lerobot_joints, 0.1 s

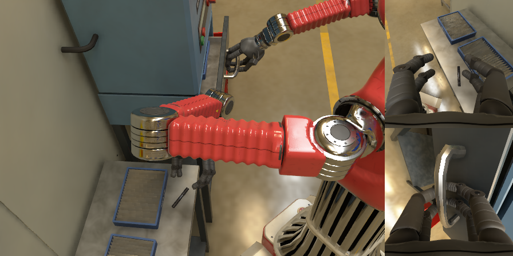R joints 74 32 -91 93 53 -39 29, 625 -15 878, 50 49 -71, 50 51 70, 0, tips 18 -7 146, 18 2 144, -18 3 144, -18 -6 146. L joints 98 46 -128 118 -102 110 90, 337 404 890, -26 75 -61, 95 29 -5, 59, tips 18 37 147, 18 -38 147, -18 -38 147, -18 37 147. Torso joints 445. Camera -158 667 1817, 53 -33 -78, -61 -79 -9
{"right_j1.pos": 74.3, "right_j2.pos": 31.9, "right_j3.pos": -90.9, "right_j4.pos": 93.2, "right_j5.pos": 52.7, "right_j6.pos": -38.8, "right_j7.pos": 28.9, "right_grip.pos": 0, "right_thumb_x.pos": 18.4, "right_thumb_y.pos": -6.8, "right_thumb_z.pos": 146.0, "right_index_x.pos": 18.4, "right_index_y.pos": 2.2, "right_index_z.pos": 143.7, "right_middle_x.pos": -18.4, "right_middle_y.pos": 2.6, "right_middle_z.pos": 144.2, "right_ring_x.pos": -18.4, "right_ring_y.pos": -6.2, "right_ring_z.pos": 145.6, "left_j1.pos": 97.9, "left_j2.pos": 46.3, "left_j3.pos": -128.5, "left_j4.pos": 117.7, "left_j5.pos": -101.6, "left_j6.pos": 109.9, "left_j7.pos": 89.8, "left_grip.pos": 47, "left_thumb_x.pos": 18.4, "left_thumb_y.pos": 37.4, "left_thumb_z.pos": 147.0, "left_index_x.pos": 18.4, "left_index_y.pos": -37.6, "left_index_z.pos": 146.7, "left_middle_x.pos": -18.4, "left_middle_y.pos": -37.5, "left_middle_z.pos": 146.8, "left_ring_x.pos": -18.4, "left_ring_y.pos": 37.4, "left_ring_z.pos": 146.5, "t1.pos": 445.2}

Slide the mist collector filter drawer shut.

{"right_j1.pos": 75.3, "right_j2.pos": 27.9, "right_j3.pos": -90.8, "right_j4.pos": 88.0, "right_j5.pos": 55.5, "right_j6.pos": -38.5, "right_j7.pos": 26.6, "right_grip.pos": 0, "right_thumb_x.pos": 18.4, "right_thumb_y.pos": 22.6, "right_thumb_z.pos": 126.4, "right_index_x.pos": 18.4, "right_index_y.pos": -31.7, "right_index_z.pos": 117.1, "right_middle_x.pos": -18.4, "right_middle_y.pos": -32.1, "right_middle_z.pos": 117.8, "right_ring_x.pos": -18.4, "right_ring_y.pos": 32.7, "right_ring_z.pos": 117.0, "left_j1.pos": 98.4, "left_j2.pos": 45.9, "left_j3.pos": -129.4, "left_j4.pos": 117.5, "left_j5.pos": -101.3, "left_j6.pos": 109.2, "left_j7.pos": 89.9, "left_grip.pos": 47, "left_thumb_x.pos": 18.4, "left_thumb_y.pos": 37.7, "left_thumb_z.pos": 147.0, "left_index_x.pos": 18.4, "left_index_y.pos": -37.9, "left_index_z.pos": 146.8, "left_middle_x.pos": -18.4, "left_middle_y.pos": -37.9, "left_middle_z.pos": 146.9, "left_ring_x.pos": -18.4, "left_ring_y.pos": 37.8, "left_ring_z.pos": 146.5, "t1.pos": 446.3}
